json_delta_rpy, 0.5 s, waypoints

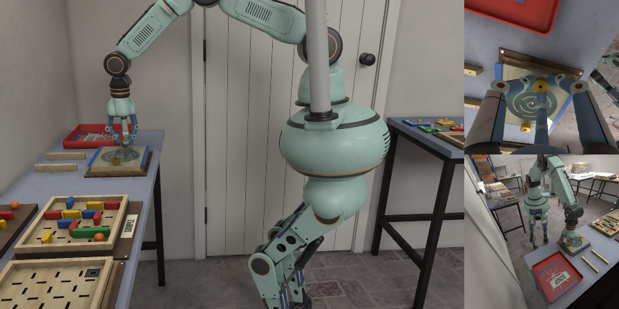R 522 268 52, 0 -1 -100, -95 -30 0, 21, tips 0 -20 146, 15 8 146, -16 10 146. Base. Camera -327 1221 457, 41 -85 -34, -90 -44 2

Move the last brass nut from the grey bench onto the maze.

{"arm": {"position": {"x": 0.0, "y": 0.0, "z": 0.1}, "rotation": {"roll": 0.0, "pitch": 0.0, "yaw": -43.9}, "grip": 0.04, "thumb": {"thumb_x": 0.0, "thumb_y": 7.0, "thumb_z": -2.9}, "index": {"index_x": -10.3, "index_y": -4.6, "index_z": -4.9}, "middle": {"middle_x": 10.3, "middle_y": -6.3, "middle_z": -5.1}}, "base": {"forward": -0.1, "left": 0.1, "turn_left": 0.0}}
